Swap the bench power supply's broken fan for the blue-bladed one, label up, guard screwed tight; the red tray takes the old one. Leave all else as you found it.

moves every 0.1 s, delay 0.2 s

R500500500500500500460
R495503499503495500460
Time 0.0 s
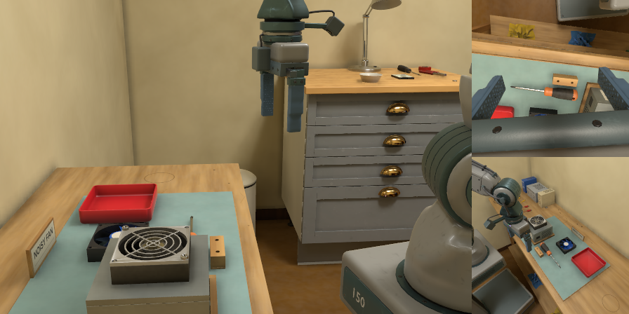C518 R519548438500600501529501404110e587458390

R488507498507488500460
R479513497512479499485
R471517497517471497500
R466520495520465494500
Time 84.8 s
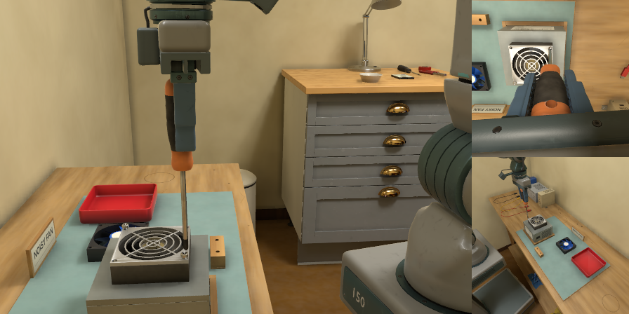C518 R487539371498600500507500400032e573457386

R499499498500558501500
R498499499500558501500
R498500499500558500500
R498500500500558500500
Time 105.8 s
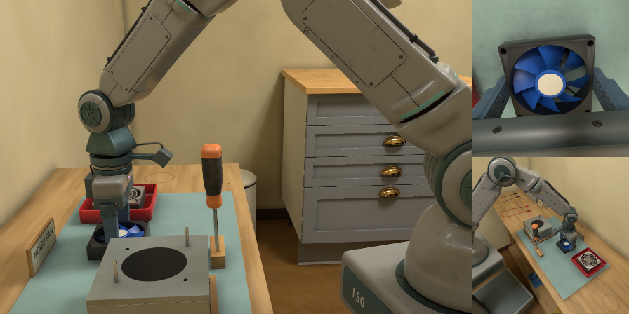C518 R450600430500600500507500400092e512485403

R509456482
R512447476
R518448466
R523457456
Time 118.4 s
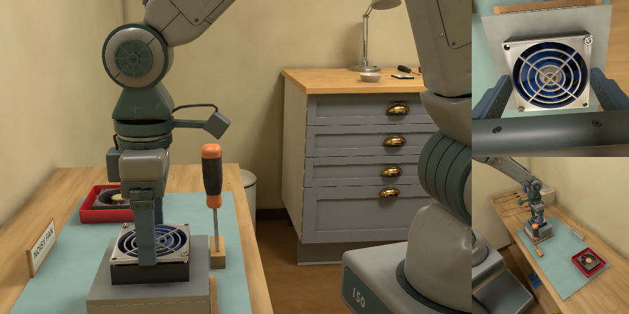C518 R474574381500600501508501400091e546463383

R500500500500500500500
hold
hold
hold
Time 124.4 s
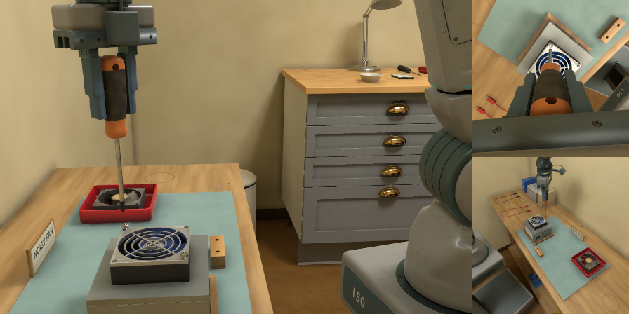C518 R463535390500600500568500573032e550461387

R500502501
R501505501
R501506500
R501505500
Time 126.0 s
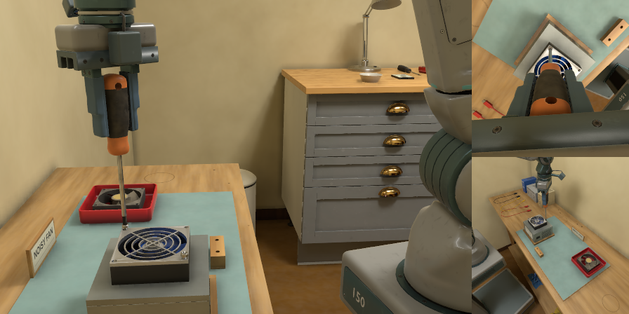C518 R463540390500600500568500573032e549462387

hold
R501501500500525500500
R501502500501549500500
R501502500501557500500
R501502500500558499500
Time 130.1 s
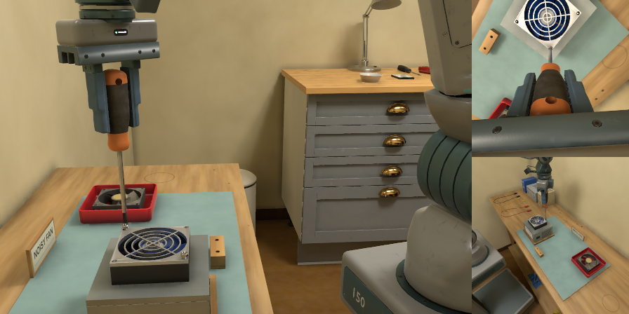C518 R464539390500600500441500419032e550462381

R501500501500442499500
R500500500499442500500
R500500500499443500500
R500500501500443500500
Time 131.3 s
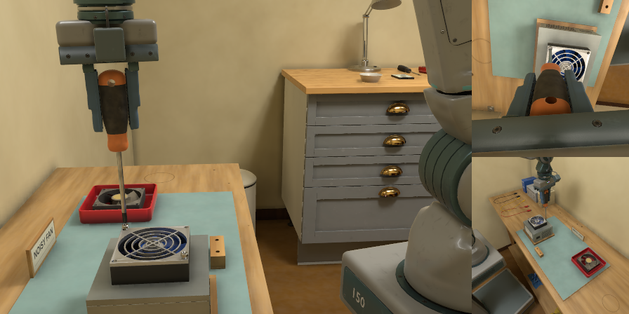C518 R463539390500600501596499530032e550462386

R500507500500488500500
hold
R500502500500500500500
hold
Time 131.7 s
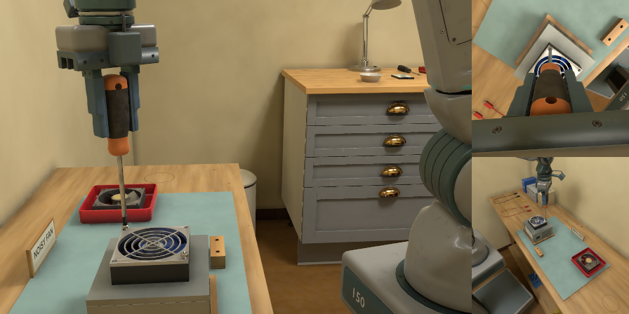C518 R464541390500600501569500573032e550462387

hold
R500502500500524500500
R500502500501549500500
R500502500501558500500
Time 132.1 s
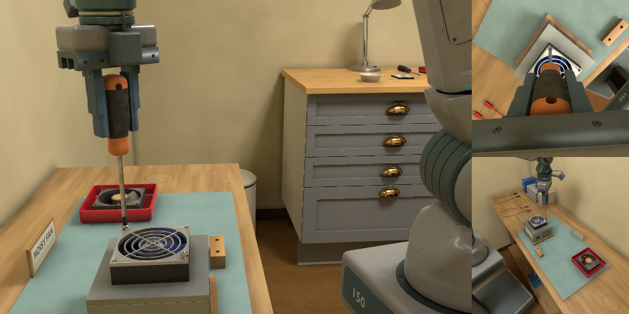C518 R464541390500600500571500570032e550462387

R501502500500559500500
R501502501500559500500
R501502500500559500500
R501502500500559499500
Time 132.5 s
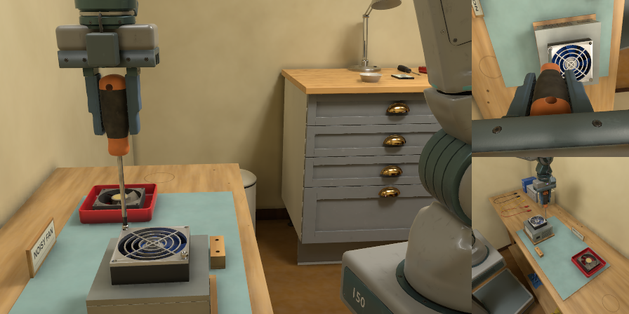C518 R464541390500600501600500493032e550462386

R501502500500559499500
R500502499500559499500
R500502499500559499500
R500502499500559500500
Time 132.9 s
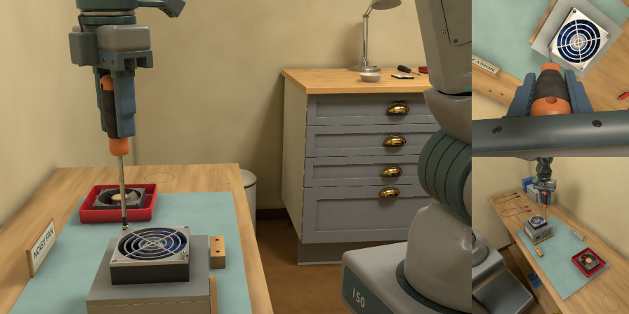C518 R464541390500600500559500419032e550462385

R501502499500559500500
R500502499500559500500
R500502499500559499500e497501492
R499502500500559499500
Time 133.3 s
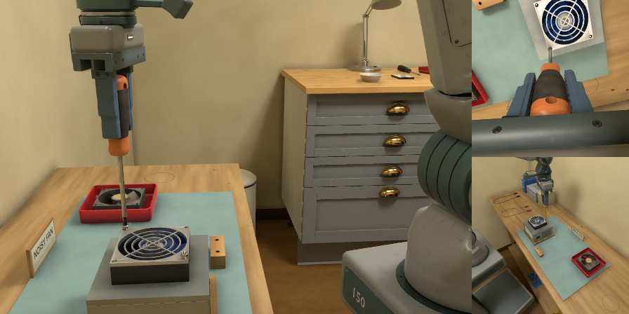C518 R464541390500600500476500403032e550462383

R500502499500559500500
R500502500500559500500
R499502500500559500500
R499502500500559499500
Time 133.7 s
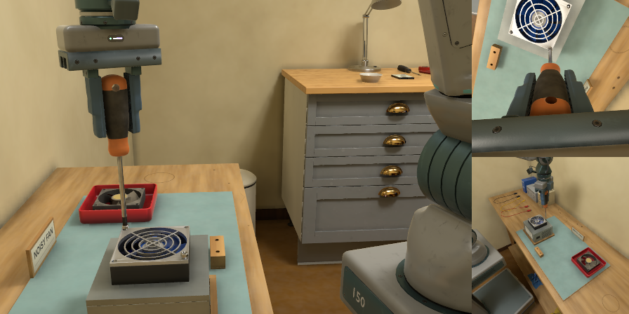C518 R464541390500600500416500446032e550462380

R499502500500559500500
R499502500500559500500
R499502500500555500500
R499499500500534500500
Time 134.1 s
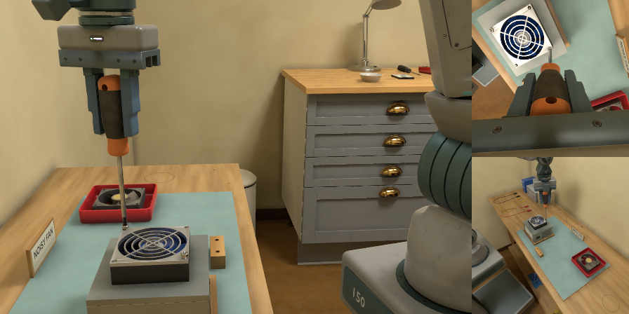C518 R463541390500600500408500540032e549462378

R500495500500509500500
R500495500500479500500
R501497500500455500500
R501499500499445500500
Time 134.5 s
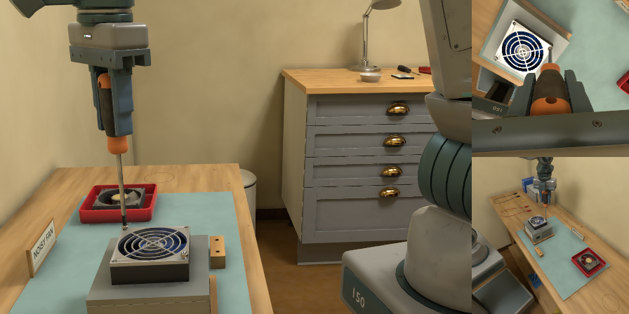C518 R463540390500600501427500568032e549462377

R501500500499443500500
R501500500500442500500
R501500500500442500500
R501499500500442500500
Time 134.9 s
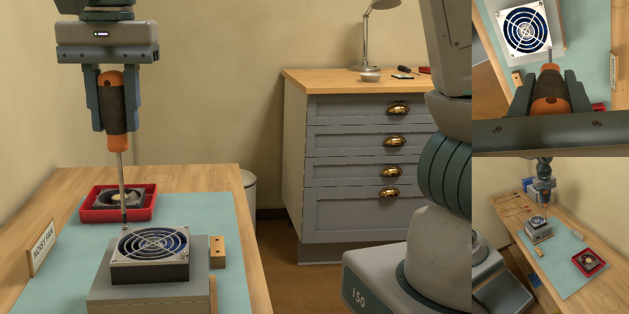C518 R464540390500600500400500493032e549462379

R501499501500442500500
R501500500500443499500
R501500500500443499500
R500500501500442500500
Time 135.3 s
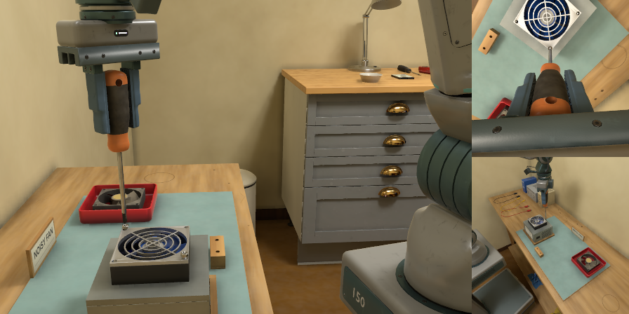C518 R464539390500600500433500426032e550462381

R500499501499442500500
R500500501499442500500
R500500501500442500500
R500500501500442500500
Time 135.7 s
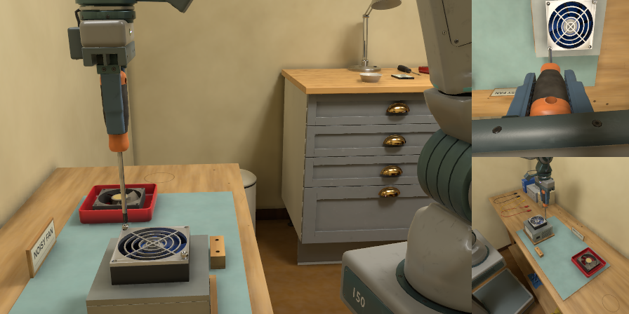C518 R464539390501600500524500403032e550461383

R500500500500443500500
R499500500500443500500
R499499500500442500500
R499499500500442500500
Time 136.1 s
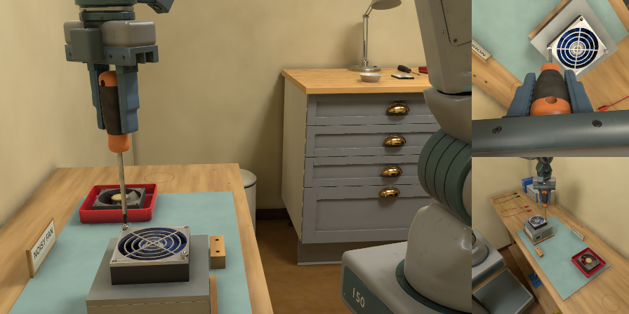C518 R464540390501600500589500455032e550461385

R499500500500442500500
R500500500500442500500
R500500500500446500500
R500503500500467500500
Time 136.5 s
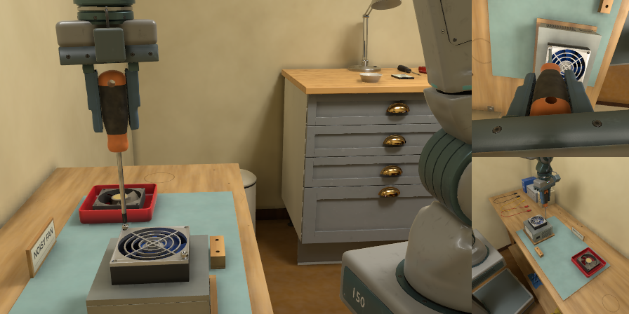C518 R464539390500600501592499540032e550461386

R500507500500488500500
hold
hold
R500502501500525499500
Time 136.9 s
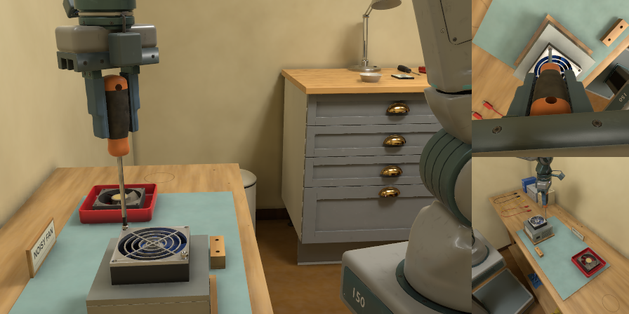C518 R464541390500600501568499573032e550461387

R500503501500549499500
R501503500500558500500
R501503500500559500500
R501503500500559500500
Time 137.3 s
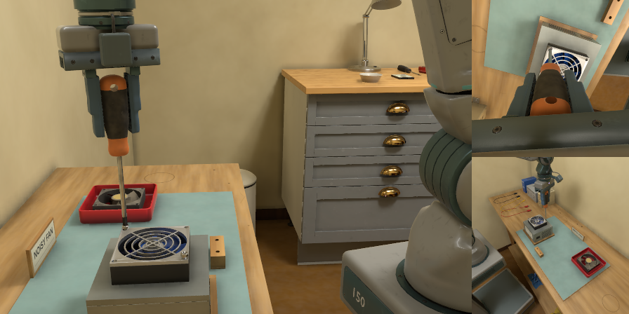C518 R463541390500600501589499546032e549462386

R501503500500559499500
R501503500500559499500
R501503500500559499500
R501503499500559499500
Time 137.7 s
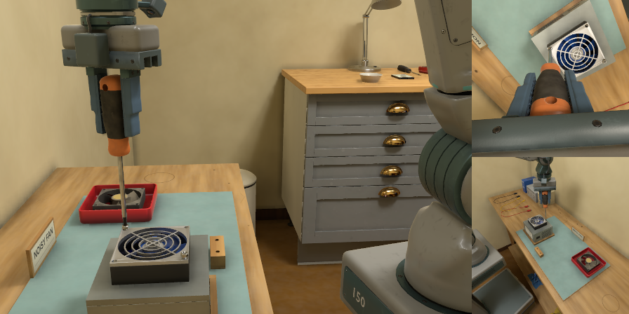C518 R464541390500600500588500452032e550461385

R501503499500559499500e498501492
R500503499500559499500
R500503499500559499500
R500503499500559499500
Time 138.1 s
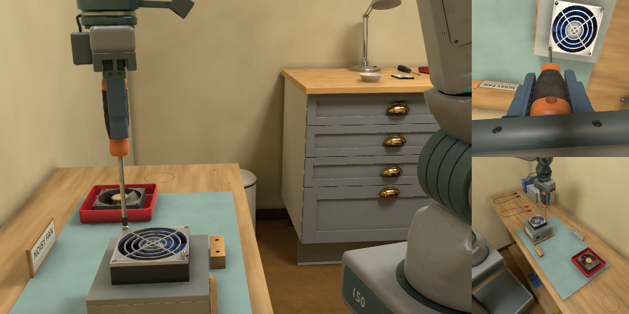C518 R464541390500600500519500402032e550462383

R500503499500559499500
R500503499500559499500
R500503499500559500500
R500503499500559500500
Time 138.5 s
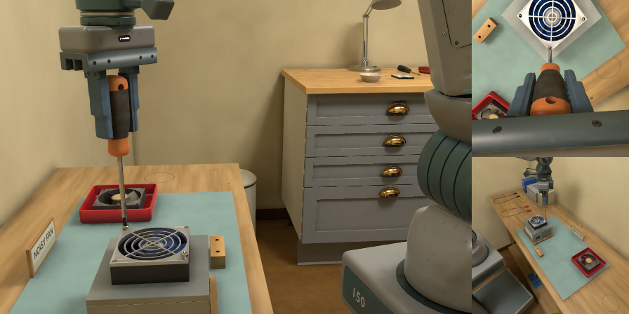C518 R464541390500600500438500422032e550462381

R499503500500559500500
R499503500500559499500
R499503500500559500500
R499503500500559500500
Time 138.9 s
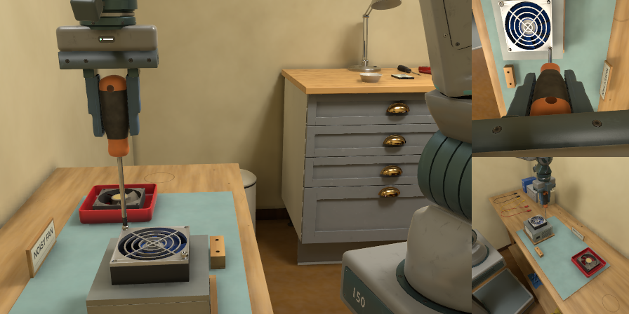C518 R464541390500600500400500497032e549462379

R499502500500555500500
R499499500500534500500
R500496500500509500500
R500495500500479500500
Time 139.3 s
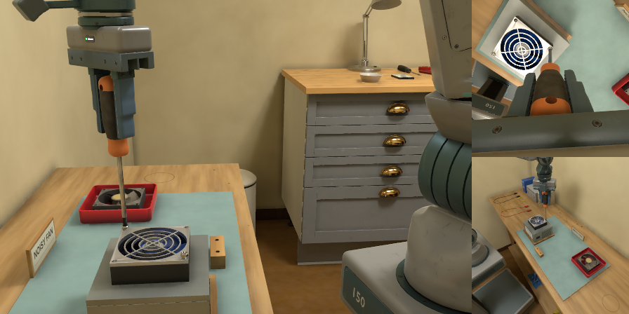C518 R463541390500600501428499570032e549462377

R501497500500455500500
R501499499499445500500
R501500500499443500500
R501500500500442500500
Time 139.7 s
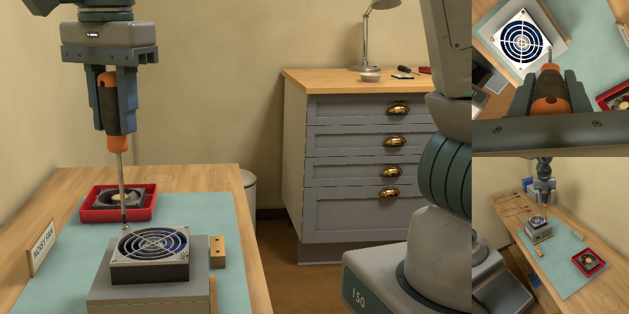C518 R463540390500600501407500535032e549462378

R501500500500442500500
R501499500500442500500
R501499501500442500500
R501500500500443499500
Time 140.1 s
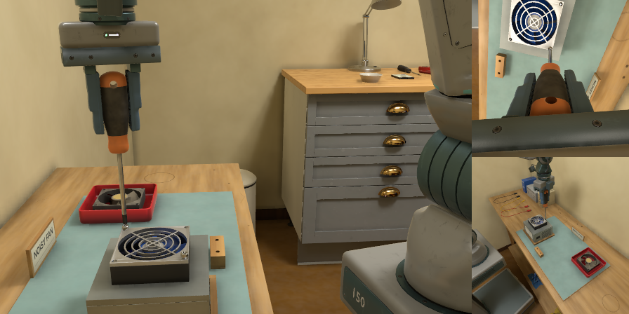C518 R464540390500600500413500452032e550462380

R500500500500443499500
R500500501500442500500
R501500501499442500500
R501499501499442500500
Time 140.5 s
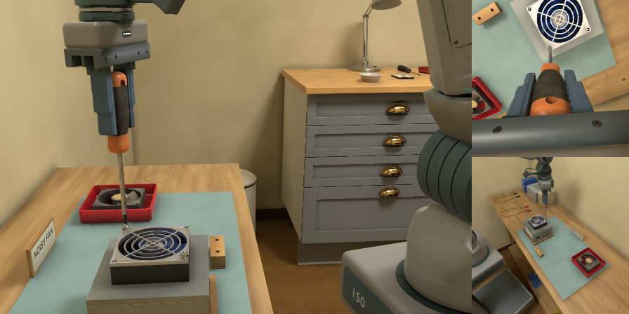C518 R464540390501600500480500402032e550462382

R499500501500442500500
R499500501500442500500
R500500500500443500500
R500500500500443500500
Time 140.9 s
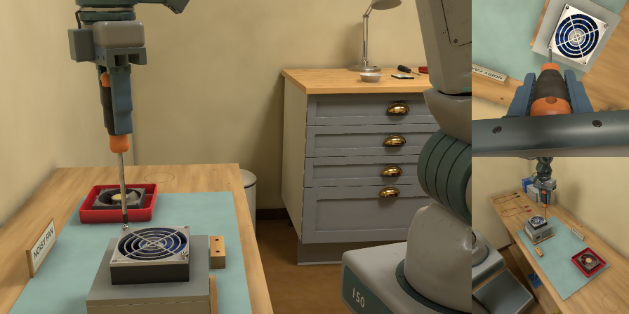C518 R464540390501600500554500416032e550461384

R499499500500442500500
R499499500500442500500
R499500500500442500500
R500500500500442500500
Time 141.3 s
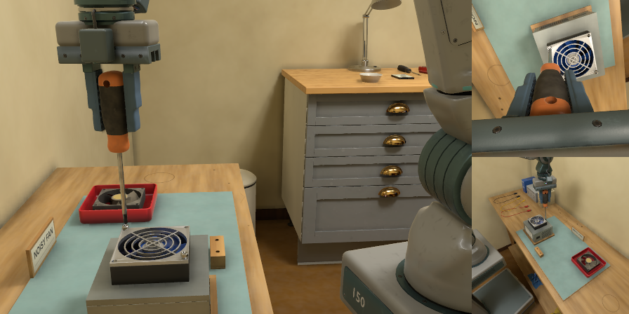C518 R464540390501600501599499486032e550462385

R499500500500446500500
R500504500500467500500
R500507500500488500500
R500505500
